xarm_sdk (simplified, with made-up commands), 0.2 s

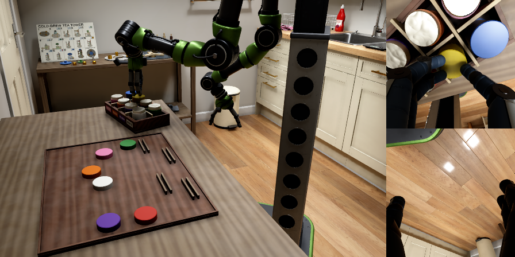R 247 -268 660, -2 -16 -99, 100 -1 -2, 126, tips 0 -75 146, 12 74 147, -12 74 147. L 500 141 919, -1 3 -100, 23 -97 -3, 19, tips 0 22 148, 12 -16 147, -12 -12 147. Base. Camera -156 1281 1308, 32 -86 -39, -94 -35 0
right.set_servo_cartesian([247.2, -268.5, 660.3, -178.9, 9.0, 89.4])
right.set_gripper_position(850)
right.move_thumb(0.0, -74.9, 145.6)
right.move_index(11.5, 73.7, 146.7)
right.move_middle(-11.5, 73.7, 146.7)
left.set_servo_cartesian([499.8, 140.6, 919.4, -178.4, -0.1, 13.1])
left.set_gripper_position(129)
left.move_thumb(0.0, 22.4, 148.3)
left.move_index(11.5, -15.6, 147.2)
left.move_middle(-11.5, -12.1, 147.1)
base.move(0.0, 0.0, 0.0)

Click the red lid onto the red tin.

right.set_servo_cartesian([246.1, -268.6, 660.5, -179.0, 9.1, 89.4])
right.move_index(11.5, 73.6, 146.8)
right.move_middle(-11.5, 73.6, 146.8)
left.set_servo_cartesian([498.0, 140.5, 920.8, -178.4, -0.1, 13.1])
left.set_gripper_position(118)
left.move_thumb(0.0, 18.2, 146.2)
left.move_index(11.5, -16.0, 146.5)
left.move_middle(-11.5, -14.9, 146.7)
base.move(-0.1, 0.0, 0.0)
